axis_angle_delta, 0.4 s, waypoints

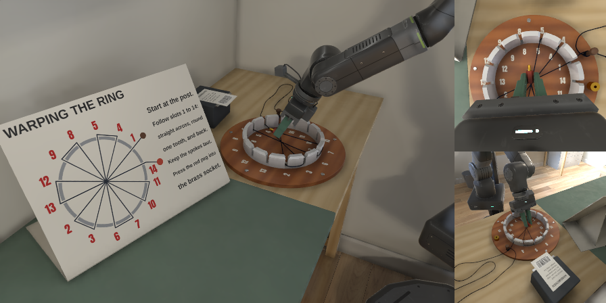R 535 292 59, 37 22 -90, 52 -85 0, 15. Camera -130 921 598, 68 -47 -56, -56 -83 1

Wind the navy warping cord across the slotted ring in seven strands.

position: 0.0 -0.2 0.0; rotation: -0.04 0.77 -0.64 0.1; gripper: 0.0
